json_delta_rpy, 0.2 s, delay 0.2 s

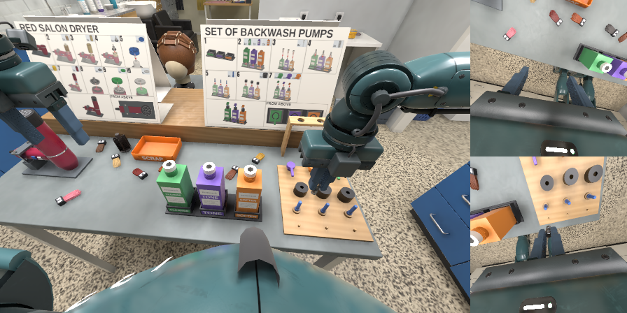R 341 -145 161, -1 -1 -100, 1 -100 1, 11. L 331 351 256, 1 0 -100, 6 -100 0, 76. Base. Head 5 46. Camera 110 7 465, 69 6 -72, 9 -100 0

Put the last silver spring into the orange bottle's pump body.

{"right": {"position": {"x": 6.4, "y": 42.3, "z": 19.5}, "grip": 0.00}}
